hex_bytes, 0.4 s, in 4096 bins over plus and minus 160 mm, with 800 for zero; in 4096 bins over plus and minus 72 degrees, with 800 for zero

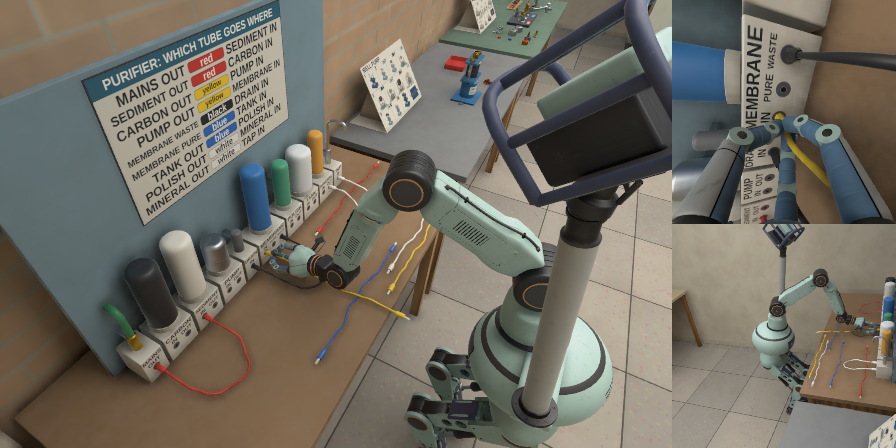R -179 921 853, -80 31 52, 6 89 -45, 2, tips 0 -6 147, 9 1 146, -6 10 147. Base. Camera 1766, 0 68 73, 100 0 0

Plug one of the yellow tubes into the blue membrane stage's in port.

818828780800800800FFF80077182385D8A08647E883780280A8017FF
